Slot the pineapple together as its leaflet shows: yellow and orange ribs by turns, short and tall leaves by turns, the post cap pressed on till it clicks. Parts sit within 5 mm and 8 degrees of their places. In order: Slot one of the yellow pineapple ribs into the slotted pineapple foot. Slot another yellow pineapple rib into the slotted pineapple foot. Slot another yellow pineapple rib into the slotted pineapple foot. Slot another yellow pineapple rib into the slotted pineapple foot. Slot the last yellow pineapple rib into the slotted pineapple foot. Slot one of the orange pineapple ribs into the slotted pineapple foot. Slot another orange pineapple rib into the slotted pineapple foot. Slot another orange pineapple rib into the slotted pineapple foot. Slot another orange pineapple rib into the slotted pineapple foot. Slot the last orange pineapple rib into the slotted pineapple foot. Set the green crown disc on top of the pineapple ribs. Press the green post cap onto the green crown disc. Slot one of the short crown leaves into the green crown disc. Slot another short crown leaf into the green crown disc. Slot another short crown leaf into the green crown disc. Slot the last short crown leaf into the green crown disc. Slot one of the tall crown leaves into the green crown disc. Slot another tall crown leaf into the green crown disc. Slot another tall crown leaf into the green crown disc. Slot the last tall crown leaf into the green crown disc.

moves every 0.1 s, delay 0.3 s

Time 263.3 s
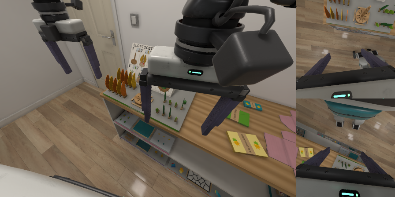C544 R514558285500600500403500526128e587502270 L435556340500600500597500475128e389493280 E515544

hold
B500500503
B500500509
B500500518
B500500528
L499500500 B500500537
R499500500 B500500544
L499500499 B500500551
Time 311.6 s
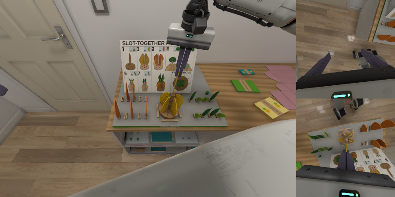C552 R530578337500600500405500530002e598523309 L385553290500600500595500531128e378490216 E482552

R500527500
R500514500
R500505500
hold
hold
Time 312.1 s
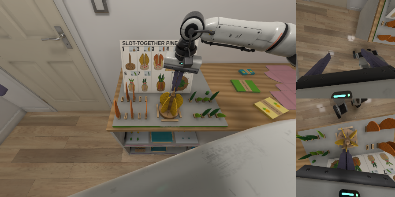C552 R530597337500600500405500530002e600531309 L385553290500600500595500531128e379490216 E482552

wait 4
R500501500
R499502500
R499504499
R500504499
R500504500e502499499
R500505500e502498499
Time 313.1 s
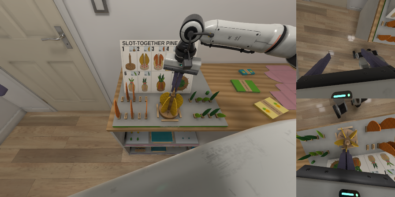C552 R530597337500600500405500530002e599531309 L385553290500600500595500531128e379490216 E482552

R500505500
R500504500
R500504500
R500504500
R500503500
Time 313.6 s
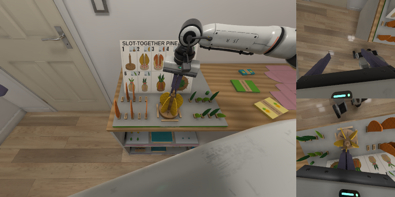C552 R530600337500600500405500530002e600531309 L385553290500600500595500531128e379490216 E482552

hold
hold
hold
R500500500500500500510
hold
hold
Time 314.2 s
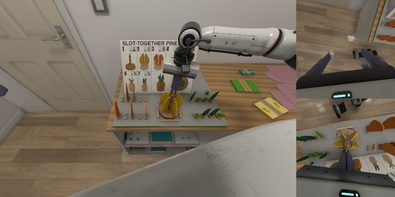C552 R530601337500600500405500530002e599532309 L385553290500600500595500531128e379490216 E482552

hold
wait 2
R500496500
R500490500
R500479500500500500513
R500466500
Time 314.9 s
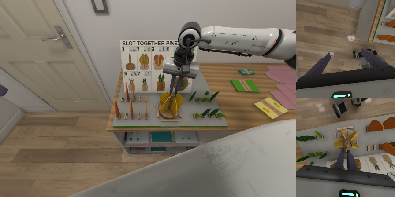C552 R530601337500600500405500530012e599531309 L385553290500600500595500531128e379490216 E482552

R497462498500499500500
R490469494500498500500
R480481488500495500500
R468492480500492500500
R460498474500490500500e471492514
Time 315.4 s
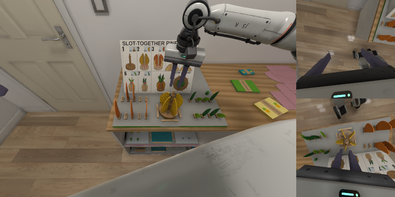C552 R528585336500600500404500529025e598526309 L385553290500600500595500531128e378490216 E482552

R457500472500489500500e464492515
R457501472500489500500e462495514
R458504473499489500500e462497512
R465511478499491501500
R476522485500494501500
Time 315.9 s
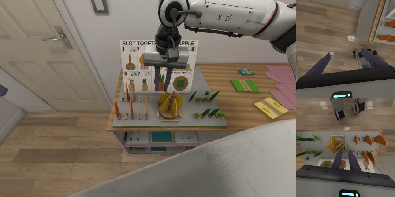C552 R507583322500600501401500511025e581522317 L385553290500600500595500531128e379490216 E482552

R488532491500496501500
R495538496
R499535500
R500524501
R500512500
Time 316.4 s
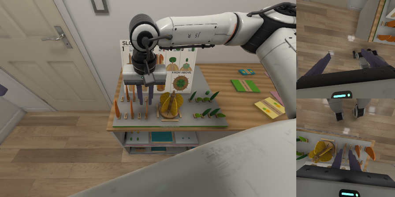C552 R495596314500600500400500500025e570528320 L385553290500600500595500530128e379490216 E482552

R500505500
hold
hold
hold
hold
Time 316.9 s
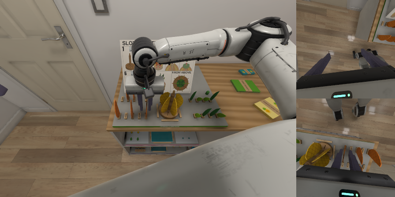C552 R495603315500600500400500500025e570531321 L385553290500600500595500531128e379490216 E482552

hold
hold
R501500500500500500475
hold
R500500500
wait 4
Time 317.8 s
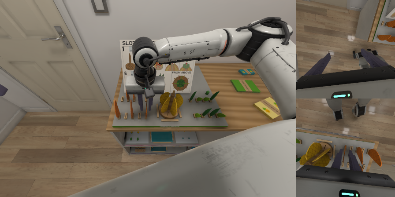C552 R495603315500600500400500500006e570531321 L385553290500600500595500531128e379490216 E482552

hold
R500495500
R500487500
R500474500
R500458500
R507447500500503499500e505472496
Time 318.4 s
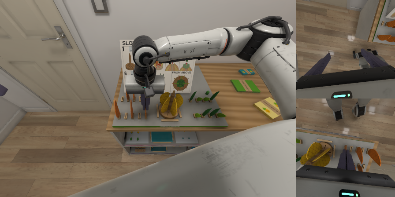C552 R495601315499600500400499500002e570530321 L385553290500600500595500531128e379490216 E482552

R519443500499506499500e515470492
R533446501499510500500e528476488
R547452503500515500500e541483483
R551465503500516499500e543489481
R545483502499514499500e537498482
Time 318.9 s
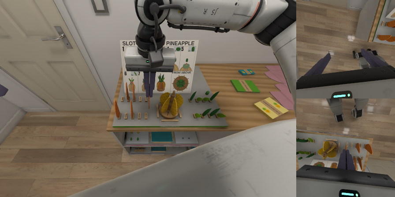C552 R503573315499600500400499509002e578517317 L385553290500600500595500531128e379490216 E482552

R531502502499510499500
R516520501499505499500
R505535501
R501546501
R500550500
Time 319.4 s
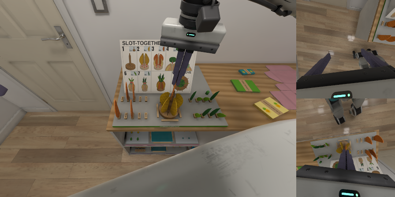C552 R523567316499600500405500530002e596517309 L385553290500600500595500530128e379490216 E482552

R500550500e505518500
R500541500
R500527500
R500515500
R500506500
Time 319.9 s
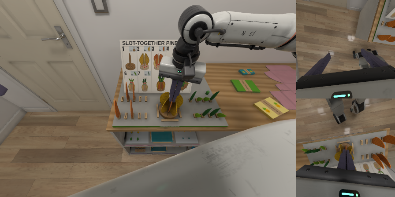C552 R523592316500600500405500531002e598527309 L385553290500600500595500531128e379490216 E482552

hold
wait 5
R500501500
R500502500
R500504499
R500505499
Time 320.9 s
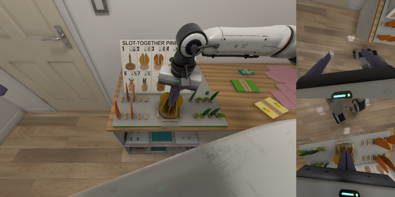C552 R523596316500600500405500531002e598529309 L385553290500600500595500530128e379490216 E482552

R500504500
R500504500
R500505500
R500505500
R500504500
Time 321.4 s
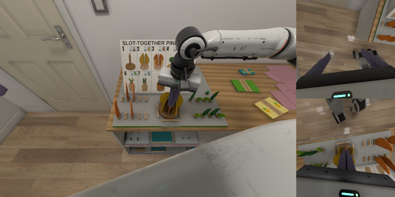C552 R523598316500600500405500530002e598530310 L385553290500600500595500530128e379490216 E482552

R500504500
R500503500
hold
hold
R500500500500500500510
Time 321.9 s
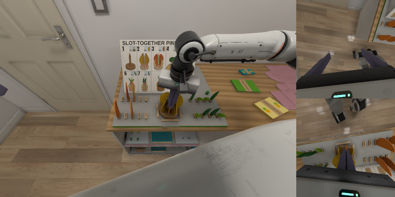C552 R523601316500600500405500530002e598531310 L385553290500600500595500531128e379490216 E482552

hold
hold
hold
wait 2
R500499500
R500492500
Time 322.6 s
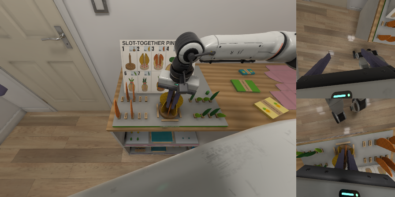C552 R523601316500600500405500531012e598531310 L385553290500600500595500531128e379490216 E482552

R500484500500500500513
R500476500
R499472500
R493481500500499500500
R484493499500497499500
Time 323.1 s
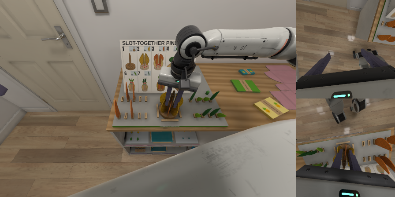C552 R523594316500600500405500531025e598529309 L385553290500600500595500531128e379490216 E482552

R469498499500494499500e470492516
R455499499500491500500
R446500498500490500500
R443501498500489501500
R443500498500489501500
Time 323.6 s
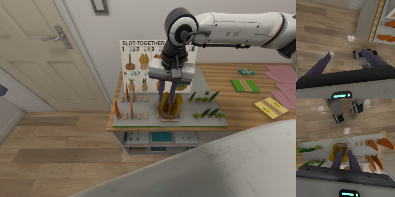C552 R510589316501600500402501522025e585525316 L385553290500600500595500531128e379490216 E482552

R446501498501490501500
R457504498501492501500
R471509499500494501500
R485520500
R495530501
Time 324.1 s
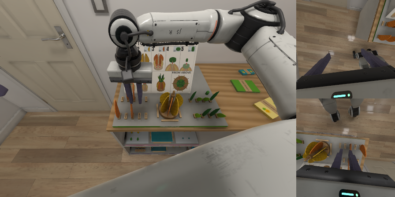C552 R481590314501600500400501503025e555525321 L385553290500600500595500531128e379490216 E482552

R499528500
R500519500
R501509500
Re502497500
R500500500
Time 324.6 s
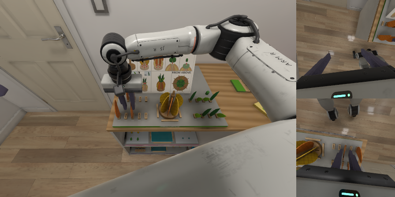C552 R477603314500600500400500500025e551532322 L385553290500600500595500530128e379490216 E482552

hold
hold
hold
hold
R500500500500500500475
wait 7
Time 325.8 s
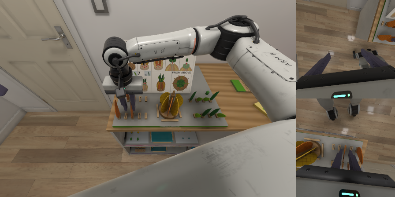C552 R477603314500600500400500500024e552531322 L385553290500600500595500531128e379490216 E482552

R500496500
R500489500
R500477501
R501463500500501500500
R506453502500507500500
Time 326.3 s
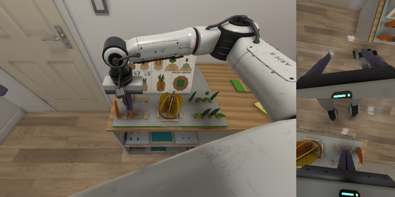C552 R477602314500600500400500500002e552530322 L385553290500600500595500530128e379490216 E482552

R515448504500517499500
R525451508500528499500
R534460511500539500500
R539473512499546500500
R541486512499548499500e538489492
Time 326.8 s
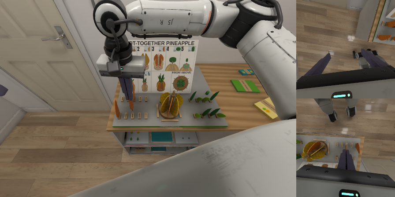C552 R483576317500600501403500526002e558517320 L385553290500600500595500531128e379490216 E482552

R541495513500548499500e538492490
R540499513500548499500e538497489
R536500511500543500500
R530500509500535500500
R520506506500524499500
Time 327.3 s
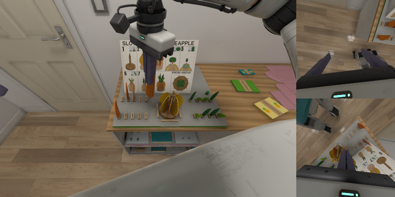C552 R504568323500600500453500588002e580512315 L385553290500600500595500531128e379490216 E482552

R509514504500512499500
R503525502
R501537500
R500544500
R500544500e503515502
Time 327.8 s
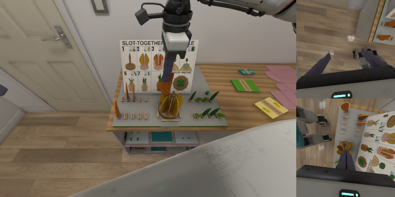C552 R515572327500600500500500600002e588516313 L385553290500600500595500531128e379490216 E482552

R500537500
R500524500
R500513500
R499505500
hold
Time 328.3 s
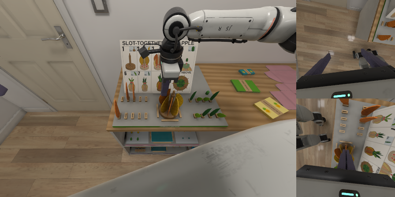C552 R515594326501600500499500600002e589524314 L385553290500600500595500531128e379490216 E482552

hold
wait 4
R500501500
R501502500
R501504499
R500504499
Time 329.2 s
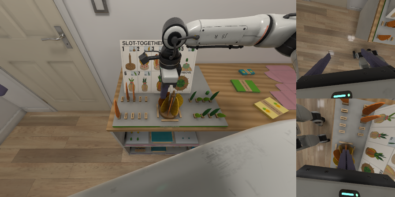C552 R515596326500600500499500600002e589524314 L385553290500600500595500531128e379490216 E482552

R500504500
R500504500
R500505500
R500505500
R500504500
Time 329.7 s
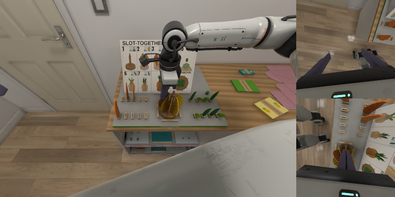C552 R515599326500600500499500600002e589525314 L385553290500600500595500531128e379490216 E482552

R500504500
R500503500
R500502500
hold
hold
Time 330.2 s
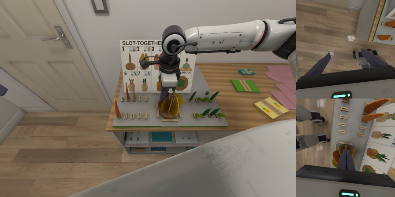C552 R515601326500600500499500600002e589526314 L385553290500600500595500531128e379490216 E482552

R500500500500500500510
hold
hold
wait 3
R500498500
R500491500
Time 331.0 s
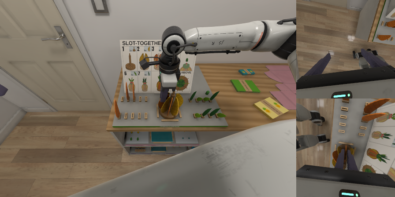C552 R515601326500600500499500600012e589527314 L385553290500600500595500531128e379490216 E482552

R500482500500500500513
R500471500500501500500
R498463501500503500500
R490471504500511500500
R481484508499521500500
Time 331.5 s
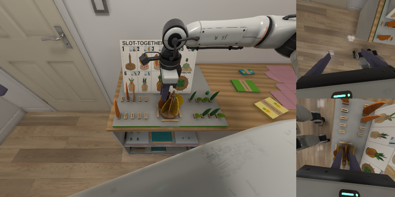C552 R515593326500600500500500600025e589523314 L385553290500600500595500531128e379490216 E482552

R470493513499535500500e468490510
R461498517500546500500e459490511
R457501519501550500500e457491509
R456501519501551500500
R456500519501551500500
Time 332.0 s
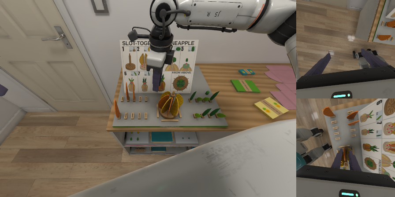C552 R503584332500600499550501587025e576518317 L385553290500600500595500531128e379490216 E482552

R458502518501549501500
R467510515501540501500
R477520511501528500500
R488532506501515500500
R496539503
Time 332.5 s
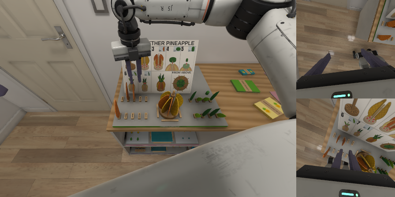C552 R480586342500600499599500513025e552516320 L385553290500600500595500531128e379490216 E482552

R500534501
R500522500
R500510500
hold
R500500500
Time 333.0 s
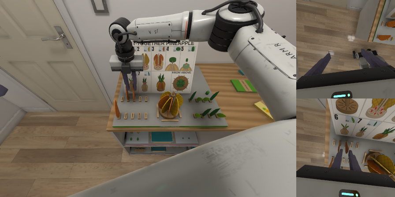C552 R477603343500600500600500500025e548525321 L385553290500600500595500530128e379490216 E482552

hold
hold
hold
hold
R500500500500500500475
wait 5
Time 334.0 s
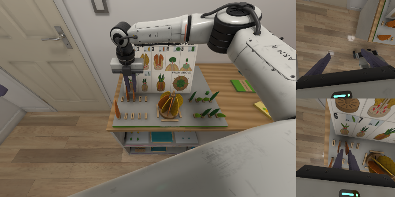C552 R477603343500600500600500500002e548525321 L385553290500600500595500531128e379490216 E482552

R500495500
R500488500
R500474500
R501459500
R507448497500497500500
R516443493500493500500
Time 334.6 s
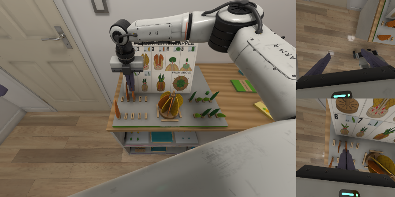C552 R477599343500600500600500500002e548522320 L385553290500600500595500531128e379490216 E482552

R529442488499487500500
R543443483499480499500
R552451480499476499500e548480489
R555464479499475499500e551487487
R555478478499475499500
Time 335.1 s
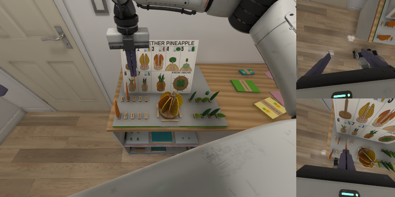C552 R487569339499600501599501516002e562508317 L385553290500600500595500530128e379490216 E482552

R555491478499474499500
R555499479499474499500
R554501479499475499500
R546505482499479499500
R533513487499485499500
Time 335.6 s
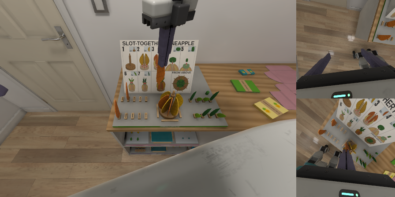C552 R517555328499600501580500560002e591508309 L385553290500600500595500531128e379490216 E482552

R520525492499491499500
R508539497499496499500
R502548499e508517498
R500551500e507516498
R500551500e505518499
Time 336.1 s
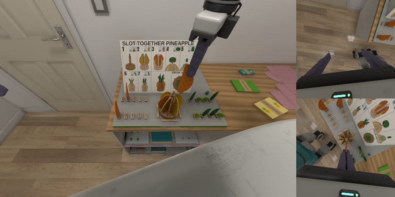C552 R535563320499600500559500581002e606518302 L385553290500600500595500531128e378490216 E482552

R500549500e503517500
R500540500e504513499
R500527500
R499515500
hold
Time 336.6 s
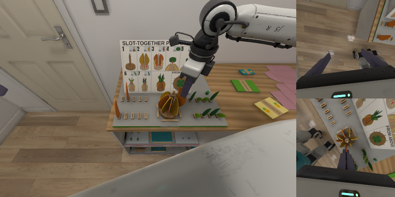C552 R536591320500600499559500581002e608526301 L385553290500600500595500531128e379490216 E482552

hold
hold
hold
hold
hold
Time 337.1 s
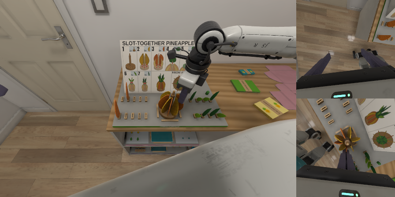C552 R535596320500600500559500581002e608528302 L385553290500600500595500531128e379490216 E482552

hold
R501501500
R501503500
R500504500
R500504500
R500505500
R500505500
R500504500
R500504500
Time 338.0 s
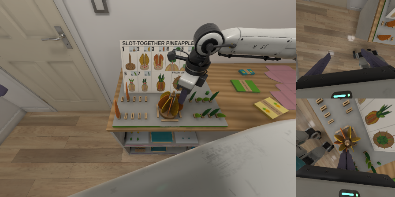C552 R536598320500600500559500581002e609528302 L385553290500600500595500531128e379490216 E482552

R500505500
R500505500
R500504500
hold
hold
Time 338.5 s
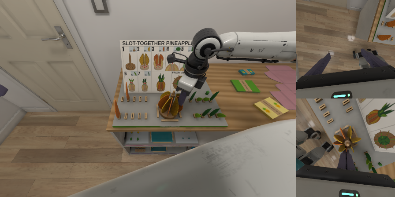C552 R536601320500600500559500581002e609529302 L385553290500600500595500531128e379490216 E482552

R500501500500500500510
hold
hold
hold
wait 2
R500495500
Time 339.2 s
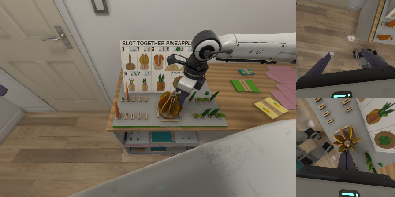C552 R536601320500600500559500581011e609529302 L385553290500600500595500531128e379490216 E482552

R500488500
R500477500500500500513
R500464500
R495462502500502500500
R486471504500505500500
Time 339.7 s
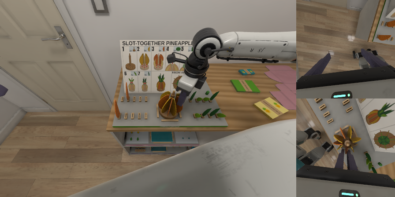C552 R536598320500600500559500581022e609528301 L385553290500600500595500531128e379490216 E482552

R474483509499510499500e474485518
R460493514499516499500
R451498517500520500500
R448501518501521500500
R447501518501521500500
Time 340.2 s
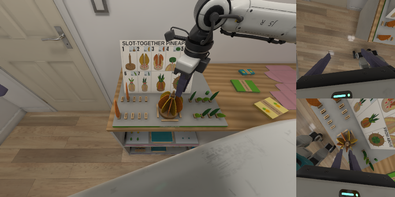C552 R527582323500600499568500573025e597520309 L385553290500600500595500531128e378490216 E482552

R446501518501521501500
R446500519501522501500
R446500519501522501500e446496507
R447502518501521501500e446498503
R449503518501521501500e446500499
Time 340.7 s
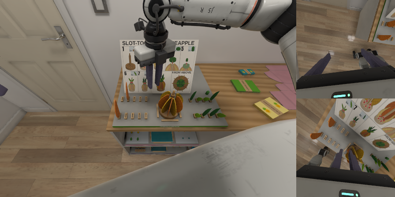C552 R498582333501600499591500541025e568517319 L385553290500600500595500531128e379490216 E482552

R456510516501518501500
R468521511501512501500
R482532507501507501500
R493540504
R499538502
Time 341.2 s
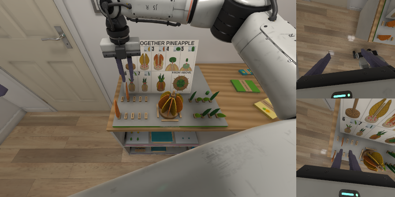C552 R471585342500600499600500504025e541519319 L385553290500600500595500531128e379490216 E482552

R501527501
R500514500
R500505500
hold
hold
